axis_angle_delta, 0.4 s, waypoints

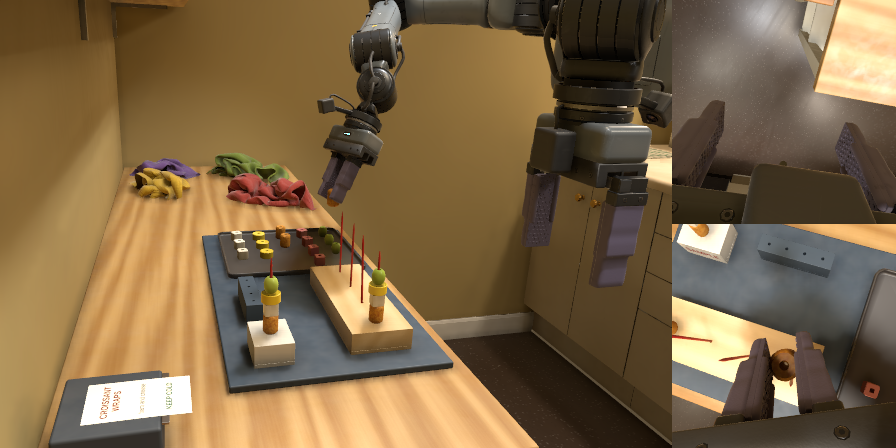R 463 -188 207, 44 23 -87, 46 -89 0, 21. L 390 372 293, 0 0 -100, 0 -100 0, 94. Base. Camera 746 806 471, -27 -92 -30, -96 27 4

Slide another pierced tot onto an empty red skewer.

right position: -2.9 7.3 0.1; rotation: 0.00 -0.01 -1.00 27.6; gripper: 2.1
left position: 0.0 0.0 0.0
base: 0.0 0.0 0.0
